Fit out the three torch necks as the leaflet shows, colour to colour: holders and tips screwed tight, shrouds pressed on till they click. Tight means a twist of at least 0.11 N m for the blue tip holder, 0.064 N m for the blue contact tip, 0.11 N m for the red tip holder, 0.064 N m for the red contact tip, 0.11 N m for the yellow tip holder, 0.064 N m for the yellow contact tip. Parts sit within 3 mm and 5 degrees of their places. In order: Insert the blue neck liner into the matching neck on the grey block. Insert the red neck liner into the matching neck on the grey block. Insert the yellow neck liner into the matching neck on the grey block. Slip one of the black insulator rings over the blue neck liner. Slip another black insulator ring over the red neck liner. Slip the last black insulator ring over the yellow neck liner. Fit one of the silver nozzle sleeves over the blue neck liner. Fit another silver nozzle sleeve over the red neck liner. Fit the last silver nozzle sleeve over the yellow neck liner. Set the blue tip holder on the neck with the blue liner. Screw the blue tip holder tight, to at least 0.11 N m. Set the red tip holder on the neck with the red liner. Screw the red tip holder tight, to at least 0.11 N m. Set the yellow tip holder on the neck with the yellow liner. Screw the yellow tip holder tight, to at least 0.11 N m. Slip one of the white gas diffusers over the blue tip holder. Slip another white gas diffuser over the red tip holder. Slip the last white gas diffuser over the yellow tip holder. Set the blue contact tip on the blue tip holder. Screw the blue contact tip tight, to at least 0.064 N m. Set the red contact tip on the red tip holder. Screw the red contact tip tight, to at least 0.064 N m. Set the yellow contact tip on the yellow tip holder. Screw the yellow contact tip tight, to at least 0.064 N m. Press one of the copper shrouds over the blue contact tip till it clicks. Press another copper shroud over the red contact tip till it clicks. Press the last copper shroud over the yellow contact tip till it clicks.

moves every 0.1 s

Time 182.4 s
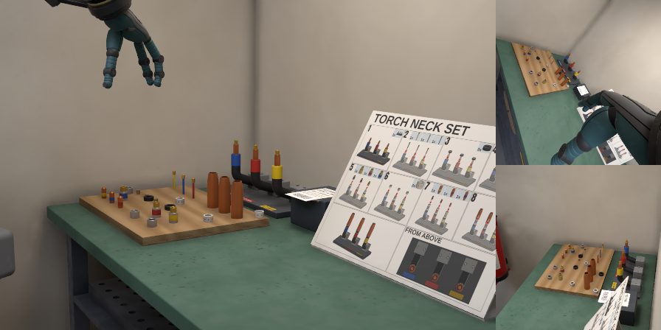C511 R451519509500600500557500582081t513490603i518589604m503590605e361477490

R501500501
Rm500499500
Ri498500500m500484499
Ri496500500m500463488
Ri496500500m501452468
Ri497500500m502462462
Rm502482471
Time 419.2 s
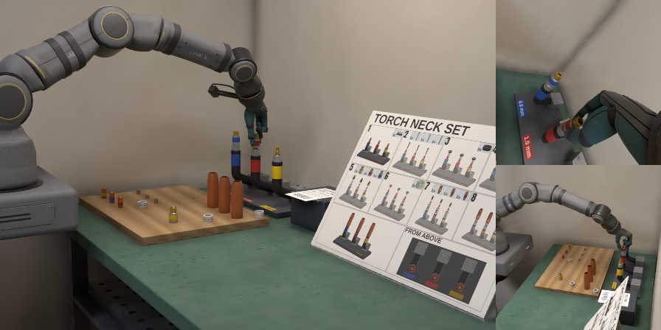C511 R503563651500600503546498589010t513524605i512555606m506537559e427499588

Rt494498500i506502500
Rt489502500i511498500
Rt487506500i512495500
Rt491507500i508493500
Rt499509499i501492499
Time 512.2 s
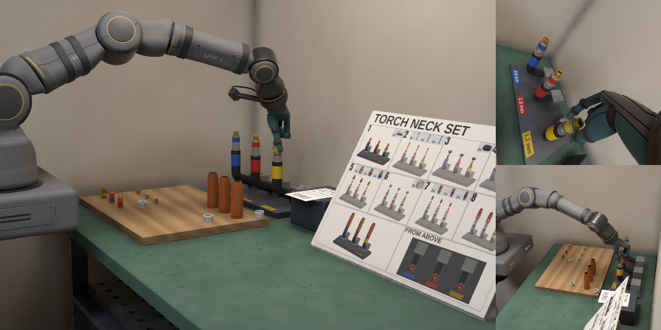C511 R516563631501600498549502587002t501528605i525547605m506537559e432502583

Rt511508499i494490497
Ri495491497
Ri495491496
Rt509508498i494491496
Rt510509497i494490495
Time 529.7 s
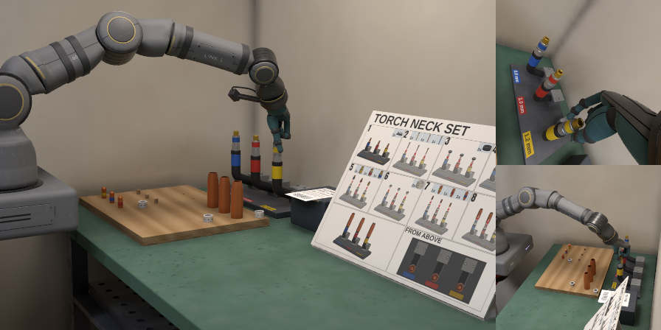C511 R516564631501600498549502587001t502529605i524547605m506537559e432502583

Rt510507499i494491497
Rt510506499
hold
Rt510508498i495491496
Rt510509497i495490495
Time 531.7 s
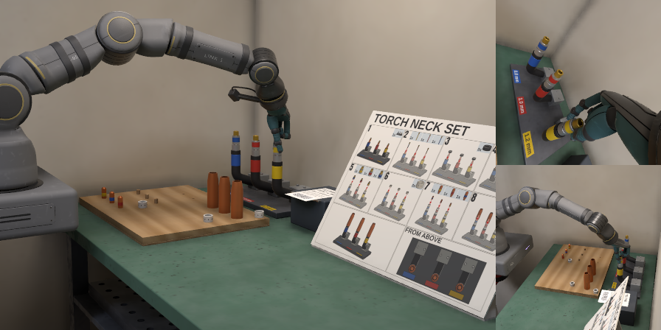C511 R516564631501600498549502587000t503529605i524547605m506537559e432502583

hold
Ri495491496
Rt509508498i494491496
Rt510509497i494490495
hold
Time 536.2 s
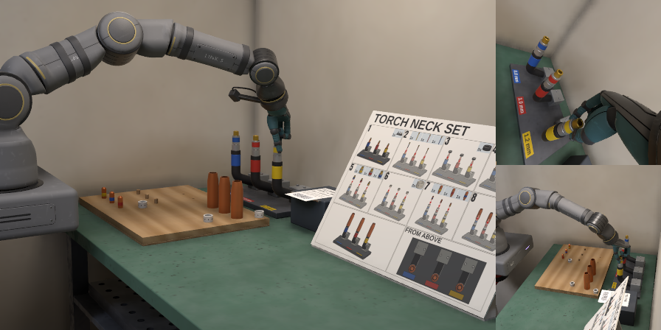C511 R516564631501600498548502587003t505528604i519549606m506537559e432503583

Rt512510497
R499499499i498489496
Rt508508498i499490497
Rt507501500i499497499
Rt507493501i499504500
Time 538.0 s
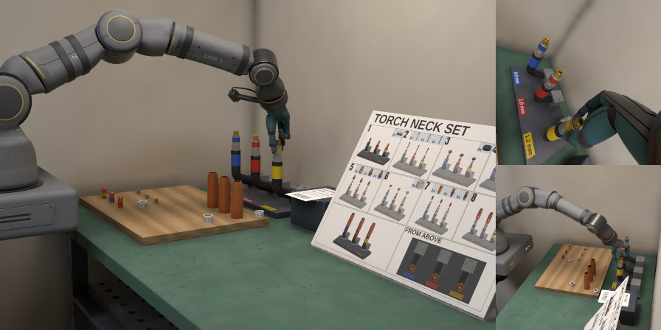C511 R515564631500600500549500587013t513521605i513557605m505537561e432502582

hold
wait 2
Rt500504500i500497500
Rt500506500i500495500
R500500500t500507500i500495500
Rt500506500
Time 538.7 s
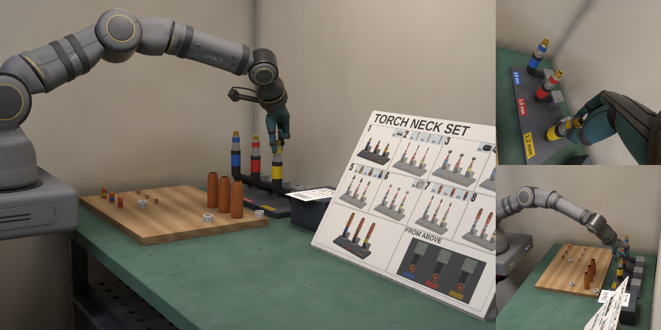C511 R515564631500600500549500587008t513525605i513555606m505536562e432501582

Rt500508497i501492497
Rt502522491i504478491m500500498
Rt504534482i507467482m500500497
Rt504536480i506465480
Rm500500497
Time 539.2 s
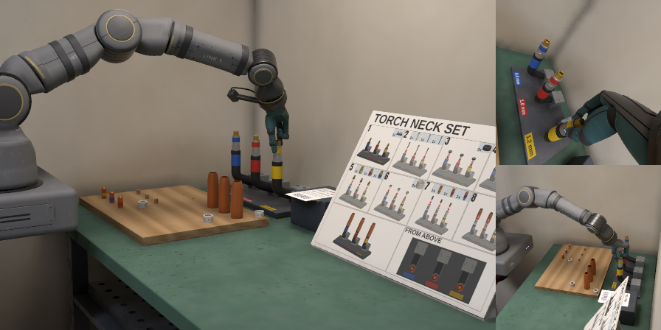C511 R515564631500600500548500587004t512527604i514551605m505536559e432501582

Rt505535480i505467480m500500497
Rt506536480
R503499498500500500500i506468481m500500497
hold
hold
Rt507536480m500500498
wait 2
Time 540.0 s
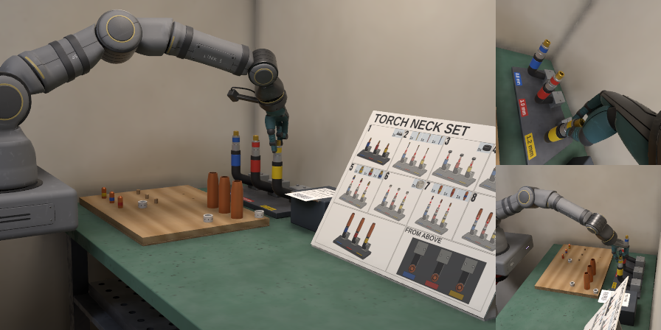C511 R515564631499600500548500588004t512527604i514551605m505537554e432502582

R503499498500502500500m500501499
R503498498500504499500
R503498498500506499500
R503498498500509499500
R503498498500511500500
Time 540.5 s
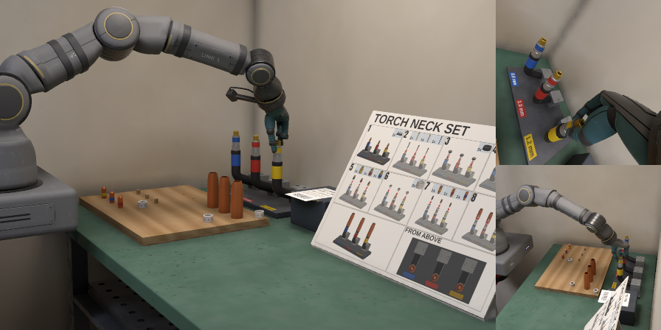C511 R515564631500600500554500584004t512527604i514551605m505538553e431500583

R503498498500512500500
R503498498500510499500
R503498497500507499500
R503498497500505499500t509536479
R503498497500505500500
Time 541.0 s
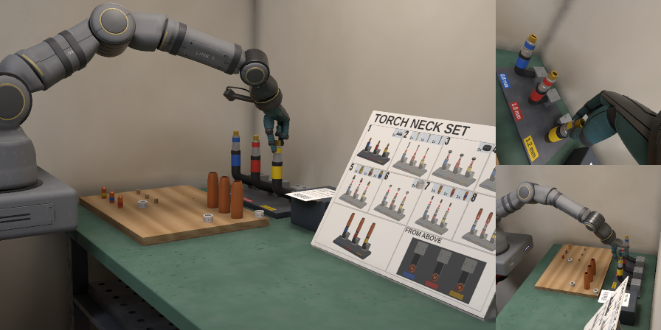C511 R515564631500600501563500578004t510527604i514551605m505538553e429498585

R503498497500505500500
R503498497500505499500
hold
Rt511536479
hold
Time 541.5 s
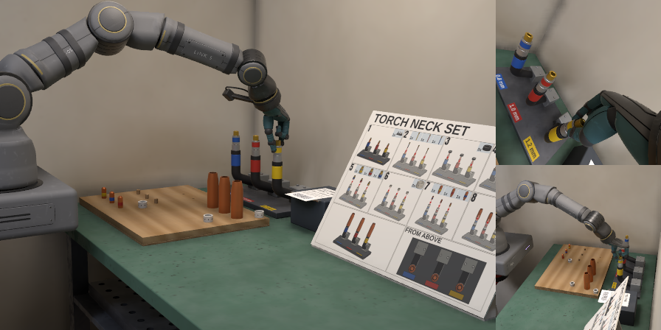C511 R515564631500600501566500575004t511528604i514551605m505538553e428498585

hold
R504498497499503500500
R504498497499506500500
R504498497499508500500
R504498496500508500500
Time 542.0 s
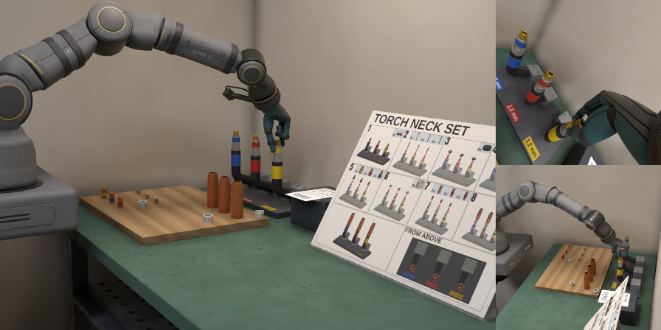C511 R515564631499600500570501571004t512527604i514551605m505538553e427498586

R504498496500508499500
R504498496500508499500
R504498496500509499500
R503498496500508500500
R501500499500499500500
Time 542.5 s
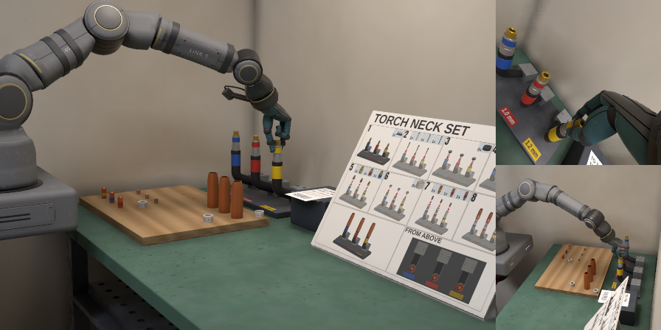C511 R515564631499600500577500564004t512527604i514551605m505538553e425497588

hold
hold
Rt510536479
hold
Rt509530485i504474486
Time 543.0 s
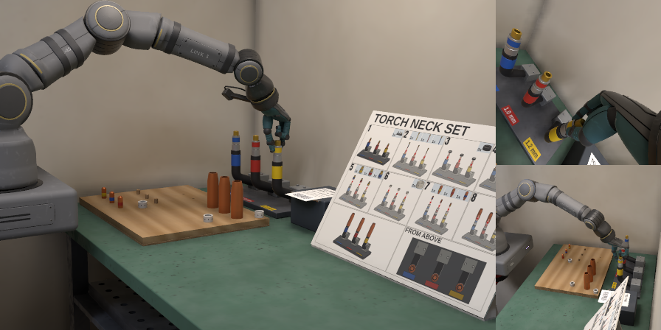C511 R514564632499600501574500567000t519535602i514548604m505538553e426497587

Rt503512496i501489496
Rt491482506i499507502m500500501
Rt490475508i499511503m500500502
Rt491478506i500510502
R502500494t492483504i500507501
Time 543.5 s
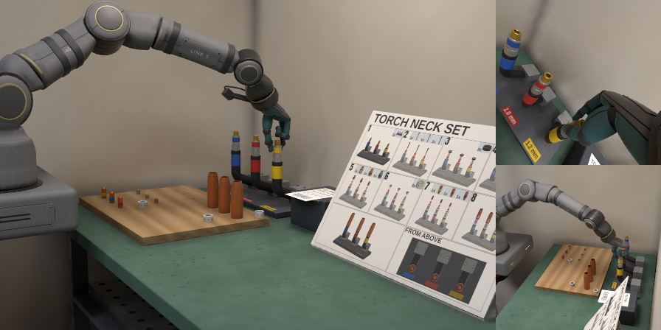C511 R515564631500600500575500567008t516525604i514554605m505537555e426497588

Rt493487501i499508500m500500502
Rt497491500i499508500m500499504
Rt499495500i499505500m500500505
Rt500499500i499501500m500500505
Rt501501500m500500504
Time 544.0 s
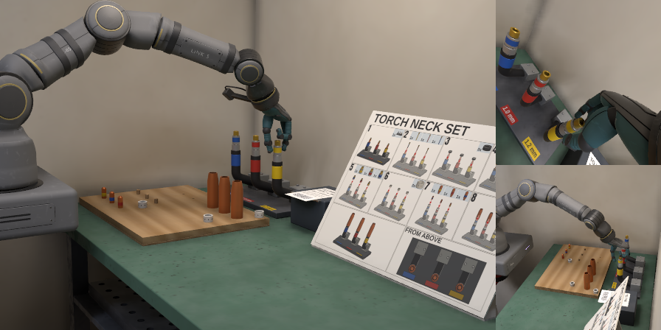C511 R515564631500600500575500567020t512516604i513562605m505537560e426497587

hold
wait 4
R500499500500491500500t500502500i500499500
R500498500500482500500t500507499i501493499m500500499
R500499499500474500500t500503500i500497500m500500501
R501499499501473500500t501508499i501491499m500500499
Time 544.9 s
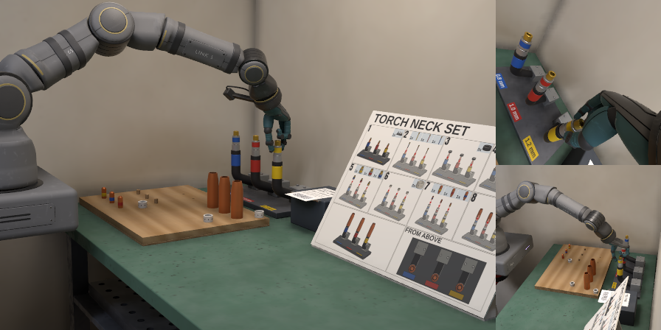C511 R515564631500600500566500575014t513521604i513558605m505537562e429498585

R501499499501481500500t500497501i500503501m500500501
R501499499501490500500
R500499499
hold
hold
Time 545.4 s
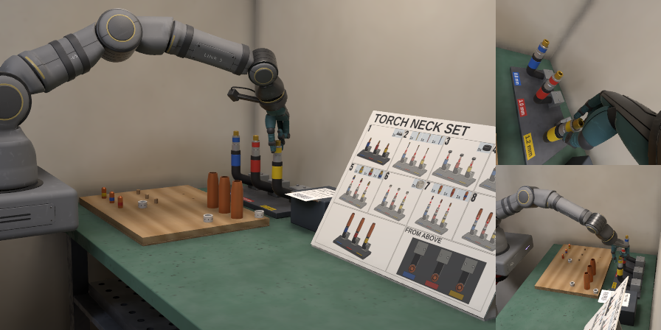C511 R515563631500600500549500587017t513519605i513560606m505537563e432501582

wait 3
R501499499t500506500i500494500
hold
Rt500506500i500494500
Rt500505500i500493500
Rt500505500i500493500
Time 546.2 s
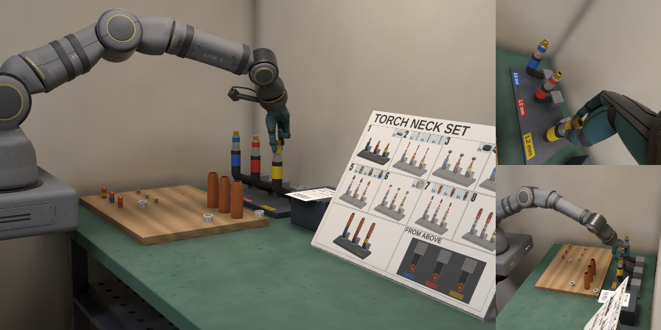C511 R515563631500600500549500587008t513524605i513554606m505537563e433501582

Rt501507498i501491497
Rt502522491i504478490m500500498
Rt504534483i507468481m500500497
Rt505536480i508466479
Rt506537480i508465479m500500497
R501499499499501500500t506536480m500500497
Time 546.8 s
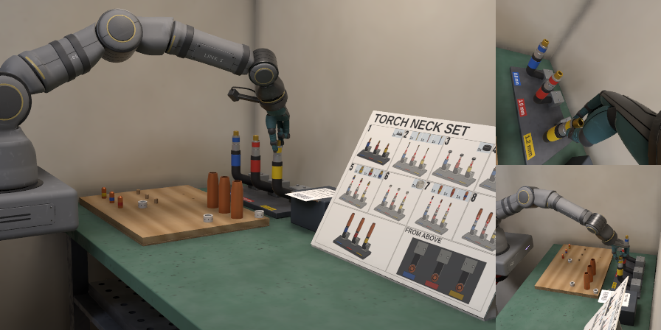C511 R515563631500600500549500587005t512527604i513551605m505537560e433501582

R501499499499503500500
R501499499500506500500m500500497
R501499499500509500500
R501499499500511500500
R501499499500511500500m500500498
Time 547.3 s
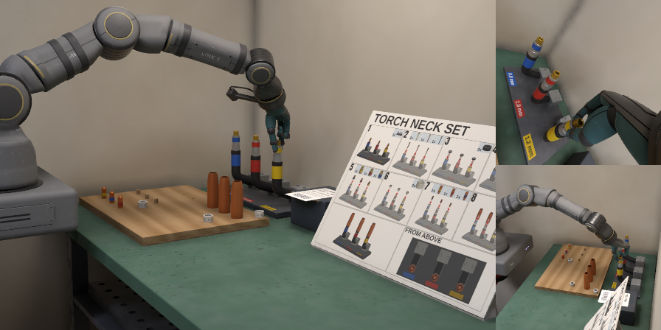C511 R515563631500600500555500584005t511527604i513551605m505537556e431500583

R501499499500512500500
R501499499500511499500
R501499499500508499500t509536480m500501498
hold
R501499498
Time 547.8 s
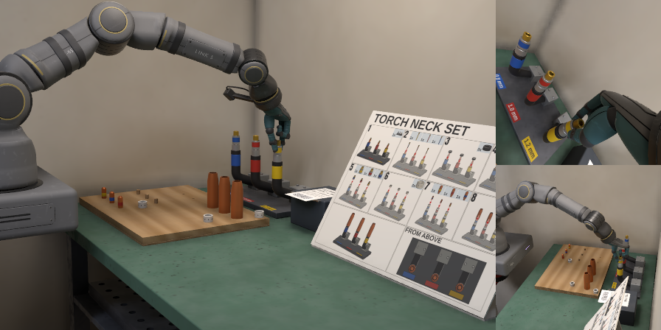C511 R515563631500600501567499575005t508526604i514551605m506538553e428498585

hold
Rt511536480i507466479
R501499498499501500500
R501499498499503500500
R501499498499505500500t512536480
R501499498500507501500
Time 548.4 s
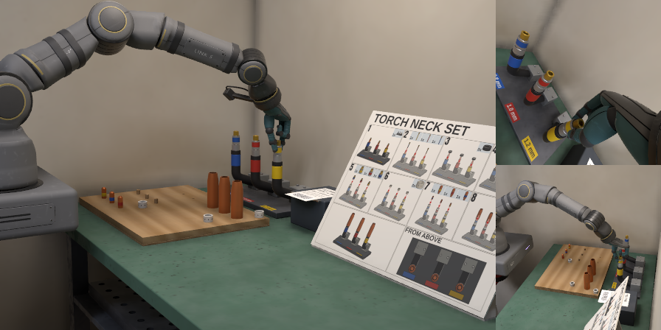C511 R515563631500600500569500573005t509527604i514551605m506538553e427497585

R501499498500507500500
R501499498500506500500
R501499498500505500500
R501499498500504500500t514537479
R501499498500503500500
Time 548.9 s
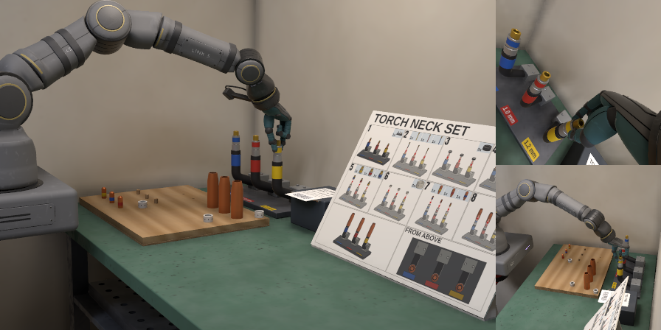C511 R515563631500600500574500568005t508527604i514551605m506538553e426497587

R500499499500499500500
hold
hold
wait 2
Rt508524490i504478490
Rt501504499i500496499
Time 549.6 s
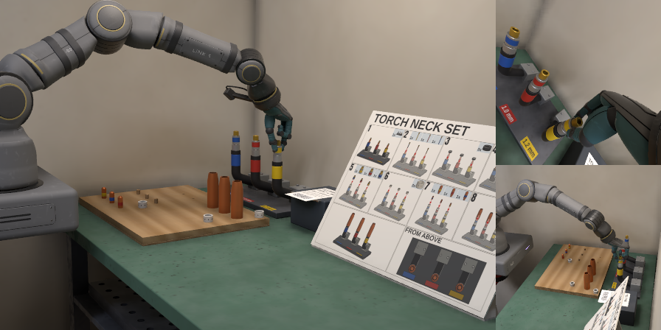C511 R516563631500600500574500568005t511527604i513551605m506538553e426497586

Rt500499500i500501500
Rt500499500i500501500
Rt501499500i501501500
Rt501498500i500502500
Rt502493500i500507500m500499502
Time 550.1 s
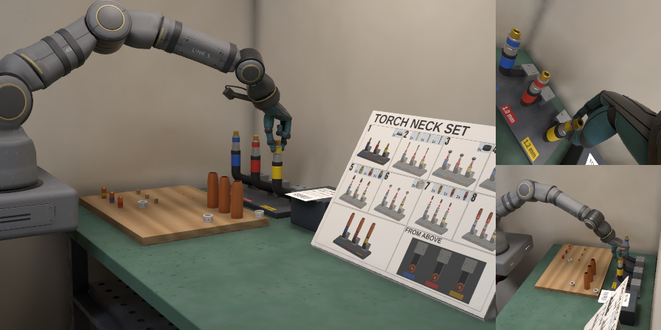C511 R515563631500600500573500568011t510523604i513554606m506538553e426497587

Rt503491499i500510499m500500505
Rt502494500i500506500m500500505
Rt501498500m500500505
Rm500500504
Rt500501500m500499504
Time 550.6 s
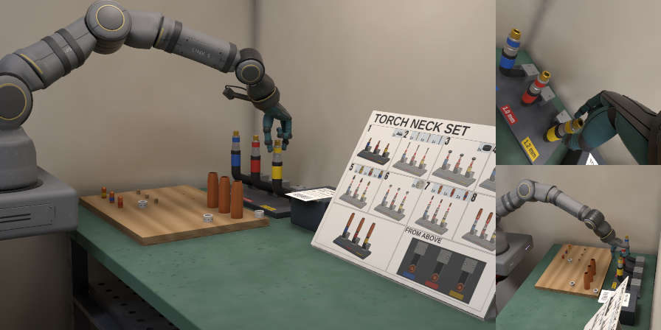C511 R515563631500600500574500568020t513517604i513562606m506537560e426497587

hold
R500499500
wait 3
R500500500500491500500t500501500i500497499
R499501500500482500500t500505500i500493499
R500501499500475500500t500501500i500499500
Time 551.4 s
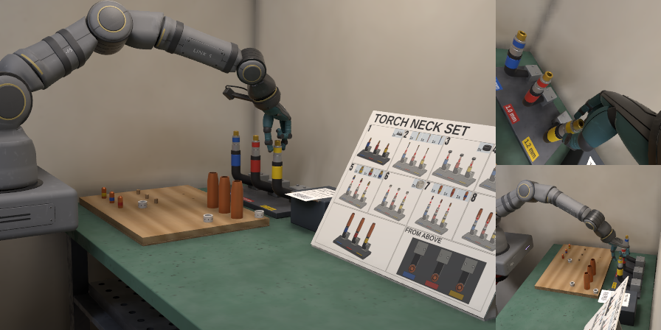C511 R515563631500600500568500574017t513518604i513559605m506537562e428498585

R500500499500475500500
R501499499501482500500
hold
hold
hold
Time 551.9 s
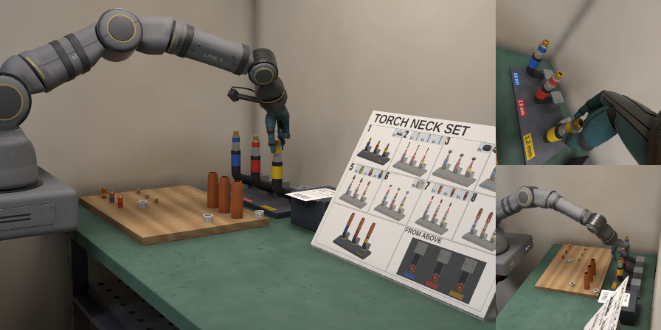C511 R515563631500600500549500587017t513518604i513560606m506537562e433501581

hold
Rt500504500i499494500
hold
R500500499499500500500t500504500i500494500
Rt500504500i501493499
Rt500504500i501493500
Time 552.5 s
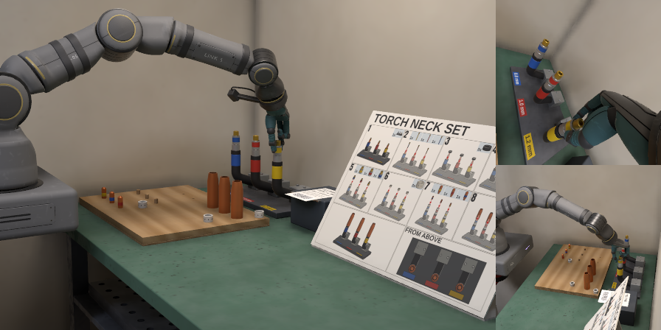C511 R515564631500600500549500587010t513522604i513554606m506537562e433501581

Ri500497500
Rt500501500i500498499
Rt501514496i502485494m500500499
Rt503527489i506472486m500500497
Rt505535482i508465479
R501499499500501500500m500500497
R501499499501503500500t505535482i508465479m500500497
